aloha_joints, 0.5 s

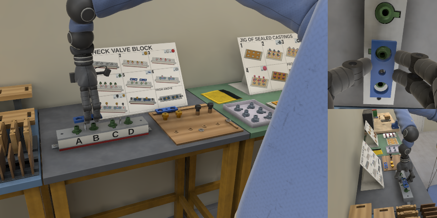R joints 112 8 -114 89 -69 24 13, 780 98 101, -3 0 -100, -93 38 3, 28, tips 0 -26 176, 15 25 178, -15 25 178. Torso joints 637. Camera -52 579 520, 65 -65 -39, -71 -70 0
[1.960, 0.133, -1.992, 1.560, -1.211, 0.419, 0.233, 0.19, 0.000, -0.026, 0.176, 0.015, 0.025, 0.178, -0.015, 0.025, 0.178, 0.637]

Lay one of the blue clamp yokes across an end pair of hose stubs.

[1.952, 0.114, -1.991, 1.543, -1.204, 0.412, 0.239, 0.09, 0.000, -0.010, 0.170, 0.015, 0.013, 0.174, -0.015, 0.013, 0.174, 0.637]
